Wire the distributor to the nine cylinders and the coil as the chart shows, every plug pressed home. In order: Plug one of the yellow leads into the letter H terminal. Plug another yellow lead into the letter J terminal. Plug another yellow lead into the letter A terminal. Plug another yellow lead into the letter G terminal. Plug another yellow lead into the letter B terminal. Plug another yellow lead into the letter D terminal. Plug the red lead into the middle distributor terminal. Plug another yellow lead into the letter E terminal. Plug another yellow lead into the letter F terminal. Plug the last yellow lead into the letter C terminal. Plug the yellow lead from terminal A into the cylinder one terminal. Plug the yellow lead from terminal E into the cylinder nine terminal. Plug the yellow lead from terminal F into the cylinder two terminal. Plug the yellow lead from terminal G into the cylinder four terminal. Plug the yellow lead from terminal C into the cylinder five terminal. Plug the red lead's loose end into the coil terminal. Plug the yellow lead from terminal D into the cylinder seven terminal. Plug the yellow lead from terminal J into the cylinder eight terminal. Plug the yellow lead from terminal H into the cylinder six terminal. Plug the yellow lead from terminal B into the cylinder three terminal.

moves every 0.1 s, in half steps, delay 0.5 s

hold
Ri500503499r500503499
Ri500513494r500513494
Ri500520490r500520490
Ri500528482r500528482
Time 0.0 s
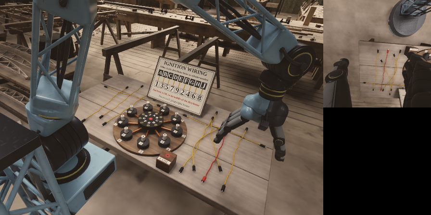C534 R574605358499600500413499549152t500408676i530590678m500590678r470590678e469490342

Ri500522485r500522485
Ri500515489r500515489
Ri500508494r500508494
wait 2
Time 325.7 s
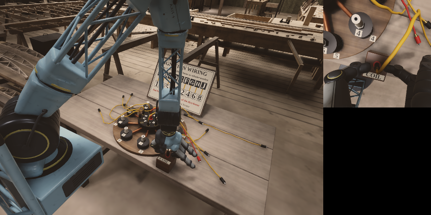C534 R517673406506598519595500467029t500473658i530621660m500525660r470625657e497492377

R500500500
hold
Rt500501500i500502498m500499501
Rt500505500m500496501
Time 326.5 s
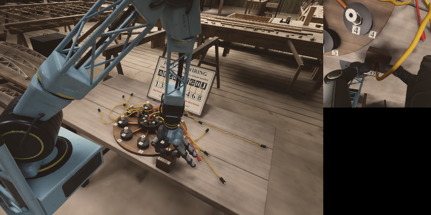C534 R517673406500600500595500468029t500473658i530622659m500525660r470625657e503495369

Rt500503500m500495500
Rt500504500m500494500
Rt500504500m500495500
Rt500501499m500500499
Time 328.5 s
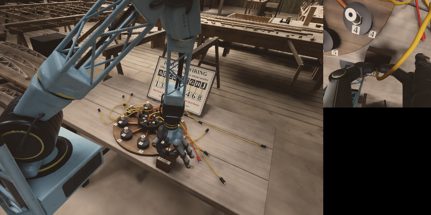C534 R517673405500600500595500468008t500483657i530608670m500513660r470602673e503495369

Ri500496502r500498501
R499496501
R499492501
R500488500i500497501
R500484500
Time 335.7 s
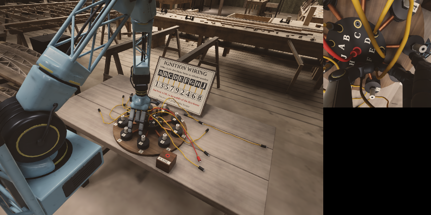C534 R482670461501600496471497404009t500482657i530595676m500513660r470595676e480497411

Rt500493500i500517491m500508499r500517491
Rt500497500i500517490m500505500r500520488
Rt500501501i500515489m500501501r500516489
Ri500513490r500513490
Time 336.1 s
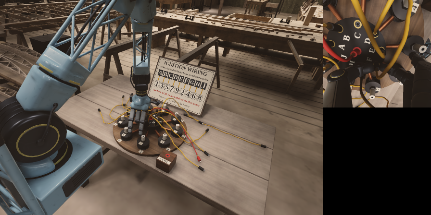C534 R482670461501600496471497404012t500480657i530595676m500515660r470595676e480497411

R496498501t500502500i500510492r500508493
R491492503t500501500i500506495
R486482505r500502498
R480474505r500504496
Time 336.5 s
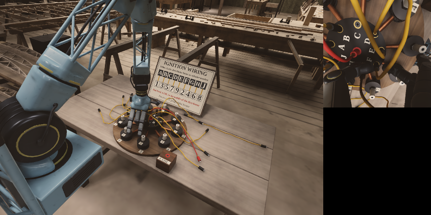C534 R482670461501600496471497404026t500474657i530612667m500523659r470614666e480497411

R477464505
R476452507
R481446507
R490448504
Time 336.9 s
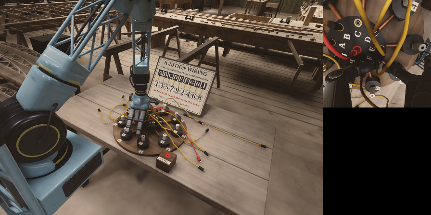C534 R481669461501600496471497404024t500475658i530623658m500522660r470621660e479497411

R500452500
R506450497499500501500e502478459
R514446495499506501500e508478453
R526446489500514500500e508478451
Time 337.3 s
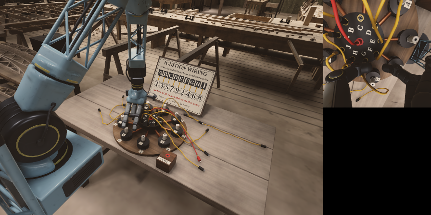C534 R476660462501600496471497404024t500475658i530624657m500522660r470621660e476492407

R539452482500526500500e518484447
R553458477499538501500e531492443
R570468472499548501500e532496447
R581478466499552501500
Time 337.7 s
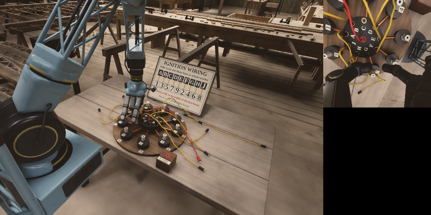C534 R476649462501600496471496404024t500475658i530624657m500522660r470621660e474486400

R584488463500554503500
R590494464500556503500e526506467
R593500461500556500500e547516457
R594506459500556500500e565526446
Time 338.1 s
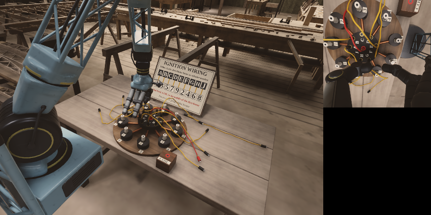C534 R486639459500600495450496413024t500475658i530624657m500522660r470621660e477482388

R593510461500554500500e570534441
R594510462500554500500e559534449
R594512459500554500500e550530454
R594514459500554500500e546530461
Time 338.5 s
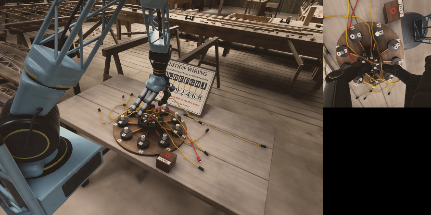C534 R504637451497600496420495441024t500475658i530624657m500522660r470621660e482482379

R596516461500554500500e540528467
R596518461500554500500e543534464
R594518459500552500500e542536463
R596520458500552500500e542538460
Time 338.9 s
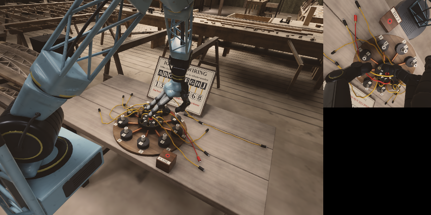C534 R524638442495600497403495478024t500475658i530624657m500522660r470621660e496488368

R596520461501554499500e537536467
R594522462501554499500e537538467
R593522461501552499500e537542467
R593522461501552499500e533540474
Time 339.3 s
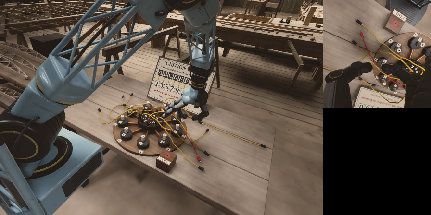C534 R544642434493600499402494519024t500475658i530624657m500522660r470621660e506495359

R593524461501554499500e536546471
R591524462501554499500e533546477
R593524461501554499500e533548477
R591524462501554499500e533550477
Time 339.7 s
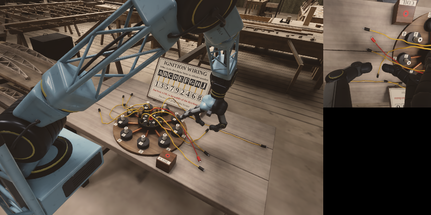C534 R565646425493600502417493556024t500475658i530624657m500522660r470621660e515504352

R591526462501554499500e529548484
R590526461501554499500e530554482
R587526463500556497500e527552488
R587526463500556497500e526552489
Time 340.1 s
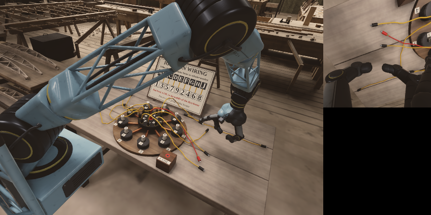C534 R585652417495600506446492584024t500475658i530624657m500522660r470621660e523514346

R580526468500554497500e524552491
R574524470500552497500
R566522473501550496500
R557518478501544496500
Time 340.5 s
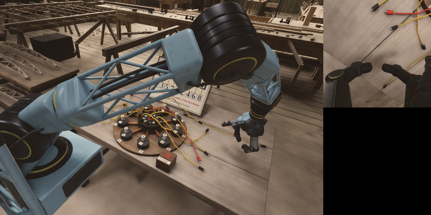C534 R604657408497600508484492598024t500475658i530624657m500522660r470621660e530525341

R546516481500538497500
R536514488500530497500
R524514493500520497500
R513508496501510499500
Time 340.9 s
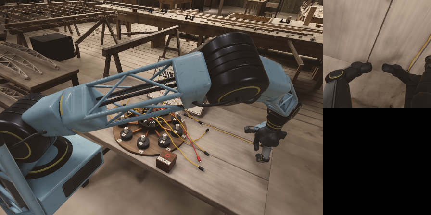C534 R622663401501600508524492597024t500475658i530624657m500522660r470621660e535537340

R503508497
R500512500
R500514500
R500510500
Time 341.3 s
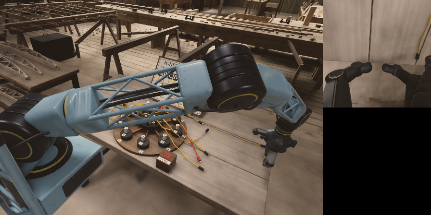C534 R631667397504600508549491587024t500475658i530624657m500522660r470621660e538543343

hold
hold
hold
hold
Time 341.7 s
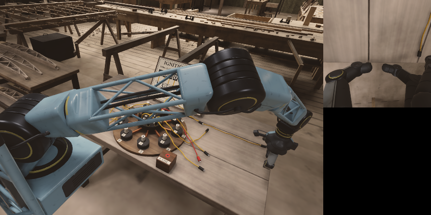C534 R632669397504600508551491585024t500475658i530624657m500522660r470621660e538545344

B503500500
B513500500
B526500500
B540500501
B550500501
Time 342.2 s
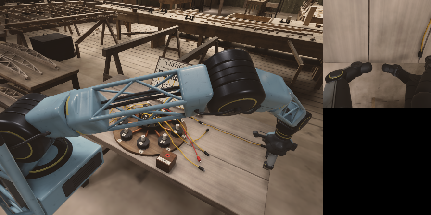C534 R632670397504600508551491586024t500475658i530624657m500522660r470621660e539546344

B558500501
B561500501
B562500500
B558500500
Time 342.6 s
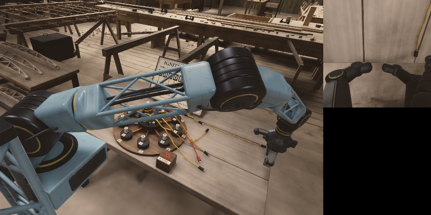C534 R635670403505600508551490585024t500475658i530624657m500522660r470621660e541546348

B551500500
B540500500
B528500500
B514500500
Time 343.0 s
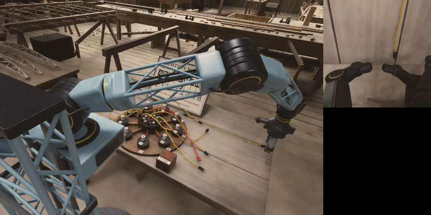C534 R647670426504600508551491586024t500475658i530624657m500522660r470621660e552546369

hold
hold
hold
hold
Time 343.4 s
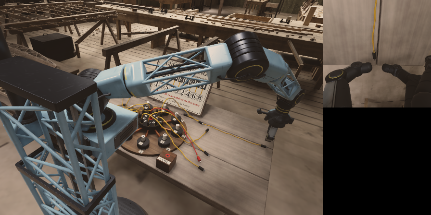C534 R656670442504600508551491586024t500475658i530624657m500522660r470621660e562546389

hold
hold
R499506499
R497514497
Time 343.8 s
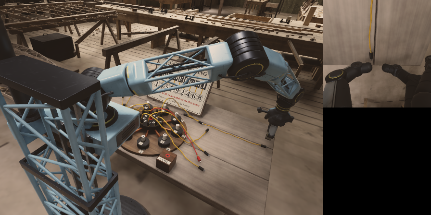C534 R657670445504600508551491586024t500475658i530624657m500522660r470621660e564546392

R496520496
R497520494
R499516496
R499514499
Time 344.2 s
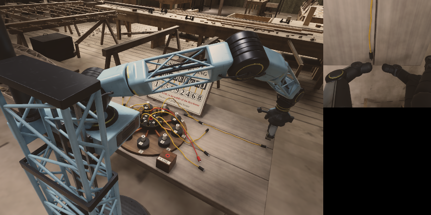C534 R657670445504600508551491586024t500475658i530624657m500522660r470621660e564546392

R499510501
R499506501
hold
hold
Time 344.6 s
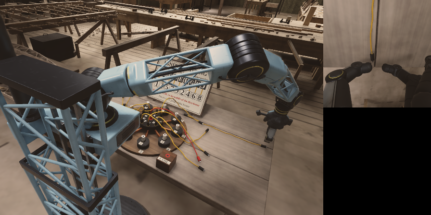C534 R657674444504600508551491586024t500475658i530624657m500522660r470621660e564548391

hold
R500500500
hold
hold
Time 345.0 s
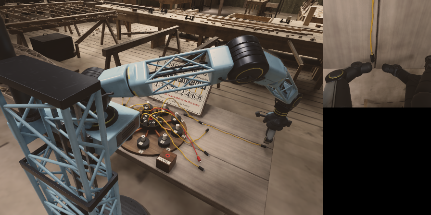C534 R656676444504600508551491586024t500475658i530624657m500522660r470621660e565549391

R499500501
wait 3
R499508499500498500500
R497518497499494499500
R492530494499488499500
R487534493499484499500
R489534491500486500500
R493530496500490500500
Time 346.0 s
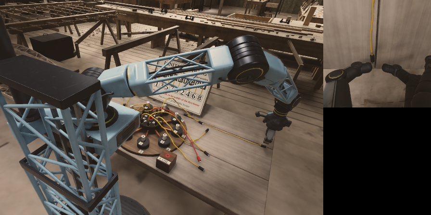C534 R656676444504600508551491586024t500475658i530624657m500522660r470621660e565549391

R497532497
R499532501
R500526500
R500520500
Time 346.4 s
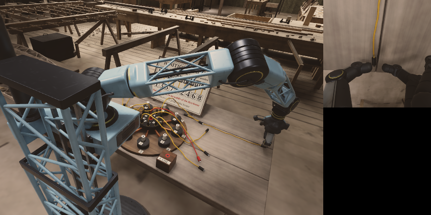C534 R655682443504600508544491589024t500475658i530624657m500522660r470621660e565551390

hold
hold
hold
Rt500502501m500496500r500503497
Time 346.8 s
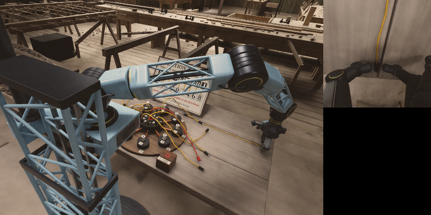C534 R654688442504600508540491591024t500475658i530624657m500522660r470621660e567556390

Rt500504501m500495500
Rm500495500
Rt500503501m500495500
R499504501t500503501m500495500
Rt500503501m500495500
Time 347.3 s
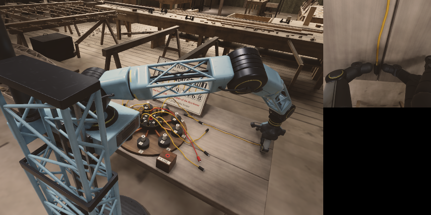C534 R654691442504600508540491591023t500476657i530624657m500522660r470621660e567557390

Rm500495500
Rt500501499i500500501m500495497
Rt500507495i500496504m500486491r500501499
Rt500513492i500493506m500477484r500497502
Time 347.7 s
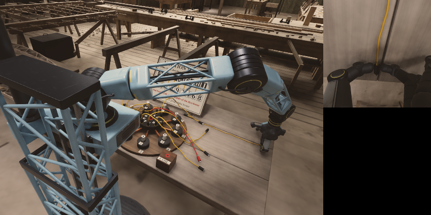C534 R654691442504600508540491591014t500480657i530624657m500517660r470620661e567557390

Rt500515491i500493506m500476483r500494505
R500500500t500516491i500492506m500475484r500493505
R500496500t500516492i500492506r500495503
R500490500i500492506r500496503
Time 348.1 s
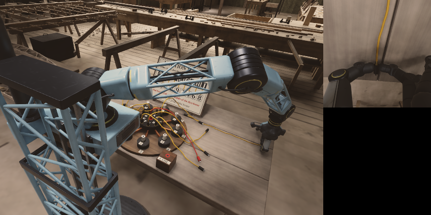C534 R654690442504600508540491591009t500481658i530624657m500514661r470620661e567557390

R499482501i500492505r500494504
R500472503i500492505r500493504
R503462506i500492505r500497502
R505452511i500492505r500498501
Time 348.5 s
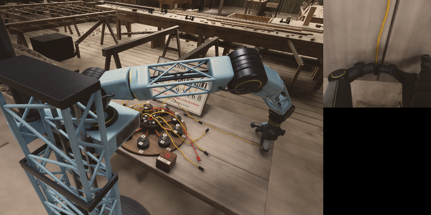C534 R654691442504600508540491591006t500482656i530617663m500511658r470613667e567557390

R509440521i500493504r500497502
R514430531499500501500i500496502r500498501
R520420541t500515491r500498501
R526410550497500500500
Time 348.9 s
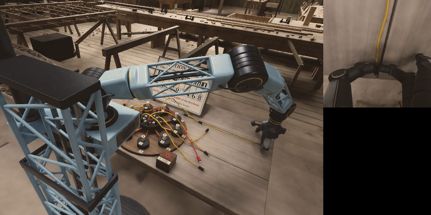C534 R654687442504600508540491591005t500483657i530607670m500511659r470606671e566555390

R524404551496500501500i500498500r500499501
R520402547
R512398536497500503500i500497501r500499500
R502394520496500501500i500498501r500502498
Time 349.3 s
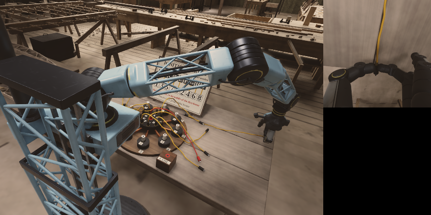C534 R656675446504600508540491591005t500483657i530599675m500511659r470603673e565550392

R496388510496500501500
R494382506496500501500r500498501
R494384503496500504500
R493390504496500504500r500494503
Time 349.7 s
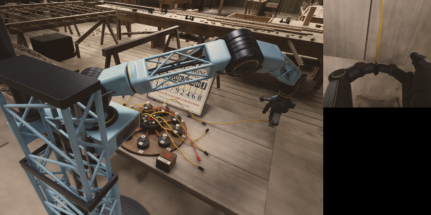C534 R661658456504600506540493591005t500483657i530597675m500511659r470603673e564546401

R496398504
R496408501496500501500e491484508
R497418500r500498501e496492504
R499430501
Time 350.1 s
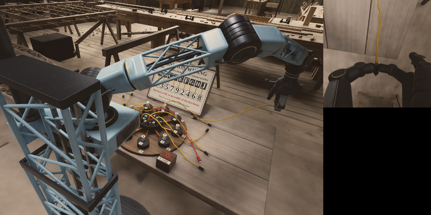C534 R661631459503600503540496591005t500483657i530595676m500511659r470603672e560536404

R499442501
R499450501
R500466500
R499484499
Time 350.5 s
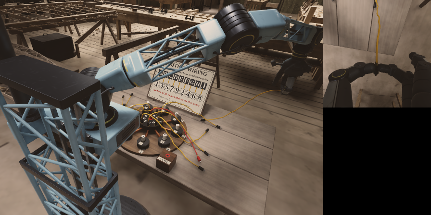C534 R660609460501600500540499592005t500483657i530595676m500511659r470598675e557530407

hold
hold
hold
hold
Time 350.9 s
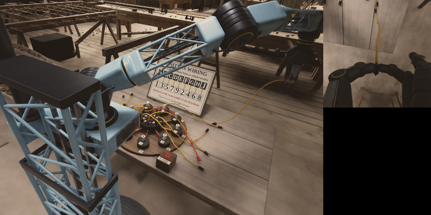C534 R660596460501600500540500592005t500483657i530595676m500511659r470596676e556529409

hold
hold
hold
B494500500
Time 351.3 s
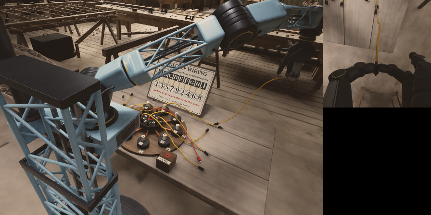C534 R660594460501600500540500592005t500483657i530595676m500511659r470596676e556528409

B482500500
B468500500
B456500500
B446500500
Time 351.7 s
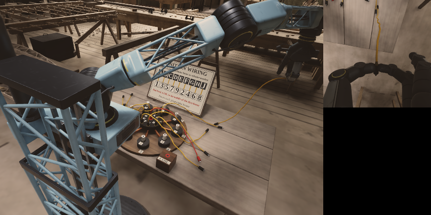C534 R660594460501600500540500592005t500483657i530595676m500511659r470596676e556528409

B440500500
R499498499 B438500500
B439500500
B444500499
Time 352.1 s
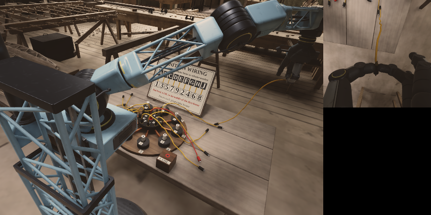C534 R657594454501600499540500592005t500483657i530595676m500511659r470596676e552529403

B452500499
B463500500
B476500500
hold
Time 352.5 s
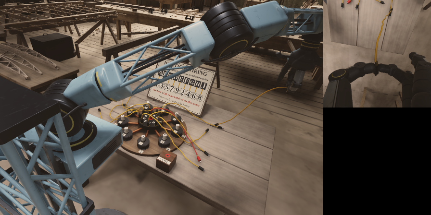C534 R645594432501600500540500592005t500483657i530595676m500511659r470596676e541528381

hold
hold
hold
hold
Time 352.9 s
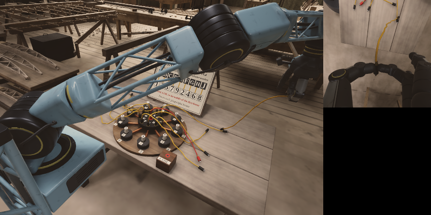C534 R636594413501600500540500592005t500483657i530595676m500511659r470596676e531528363

hold
hold
hold
R499496501
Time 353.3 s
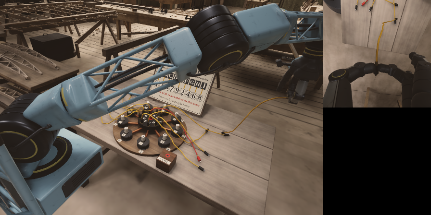C534 R635594412501600500540500592005t500483657i530595676m500511659r470596676e530528361

R495488515
R491478531
R486470544
R485462551
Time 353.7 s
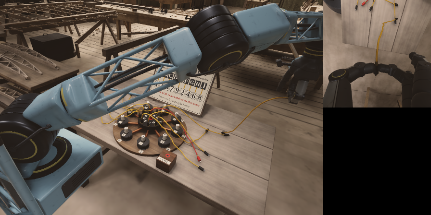C534 R635594412501600500540500592005t500483657i530595676m500511659r470596676e530528361

R481458558501496501500
R476456556500494503500
R471462536500488506500
R464472515503480509500
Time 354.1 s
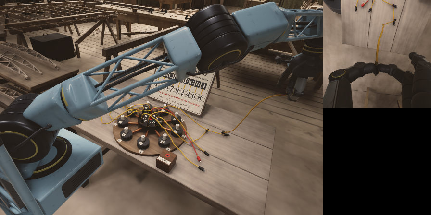C534 R634592414501600500540500592005t500483657i530595676m500511659r470596676e530528363

R454484484504472513500
R447496462505464517500
R441514459504458521500t500516490m500476485r500499500
R438530465502454523500
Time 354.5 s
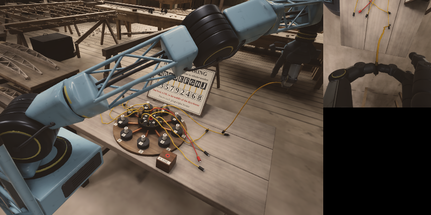C534 R630583426500600500538500592005t500483657i530595676m500511659r470596676e528530373

R440542475500452525500
R438548479498450527500
R442552483495448527500
R445552486492446527500
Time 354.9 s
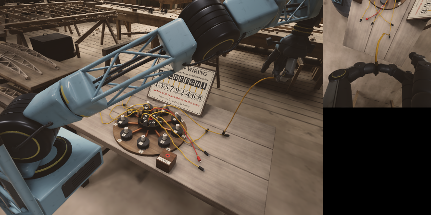C534 R622579426494600501523501597005t500483657i530595676m500511659r470596676e527524367

R448550492488446525500
R449552493487446524500
R452552493484444524500
R453550492481444521500
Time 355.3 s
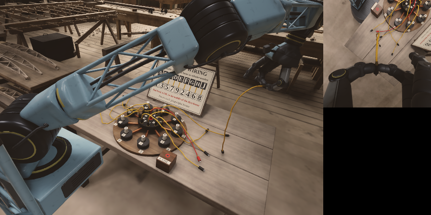C534 R607587419476597496484500599005t500483657i530595676m500512659r470595676e527522359

R455548496478446518500
R455548496479446515500
R458546496477446514500e485490542
R458546494476446512500e472472555
